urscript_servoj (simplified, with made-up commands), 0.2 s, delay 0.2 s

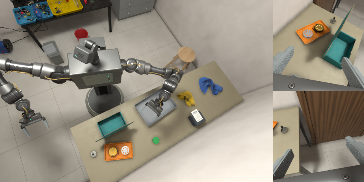R joints 30 118 -51 142 -10 -17 -80, 412 -461 284, 80 14 -59, 24 -97 9, 110. L joints 71 72 -35 128 -74 16 -82, 470 307 349, 44 -61 -67, -81 -58 0, 100. Torso joints 735. Base. Camera 595 47 1367, -30 21 -93, 22 96 14
right: servoj([0.5286, 2.0674, -0.8820, 2.4801, -0.1740, -0.3051, -1.3987])
right: rq_move(0)
left: servoj([1.2444, 1.2574, -0.6111, 2.2260, -1.2861, 0.2792, -1.4259])
left: rq_move(23)
set_torso([0.735])
set_base([0.000, 0.000, 0.0000])

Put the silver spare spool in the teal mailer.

right: servoj([0.4932, 1.9891, -0.8529, 2.4275, -0.2020, -0.2695, -1.4582])
right: rq_move(23)
left: servoj([1.2822, 1.2074, -0.7088, 2.1916, -1.2771, 0.2271, -1.4481])
left: rq_move(46)
set_base([0.000, 0.000, -0.0004])
